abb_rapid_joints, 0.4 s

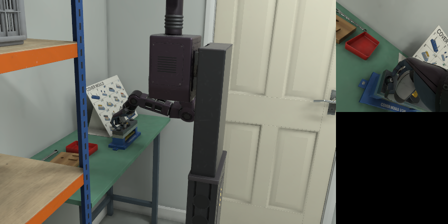R joints -13 23 6 116 12 -68 19, 393 -285 94, 0 0 -100, 97 -23 0, 10, tips 13 23 89, 16 55 92, 6 37 54, -9 35 48, -19 35 43. Torso joints 811. Base. Camera -247 1107 663, 25 -92 -30, -96 -28 4
MoveAbsJ [-12.6,22.7,5.8,115.5,12.3,-68.1,19.3], vmax, fine, tool0;
g_MoveTo 10.3;
Set_thumb [12.6,23.5,89.3];
Set_index [15.6,55.4,91.8];
Set_middle [5.6,37.3,53.7];
Set_ring [-8.7,35.0,47.8];
Set_little [-18.6,35.1,43.2];
Set_torso [811.3];
Set_base [0.0,0.0,0.0];

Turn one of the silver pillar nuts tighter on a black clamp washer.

MoveAbsJ [-13.2,26.7,5.0,114.4,18.8,-65.1,14.7], vmax, fine, tool0;
g_MoveTo 9.4;
Set_thumb [13.6,23.9,90.2];
Set_index [14.4,54.9,91.6];
Set_middle [5.6,36.7,62.0];
Set_ring [-8.7,33.9,53.4];
Set_little [-18.1,33.6,47.8];
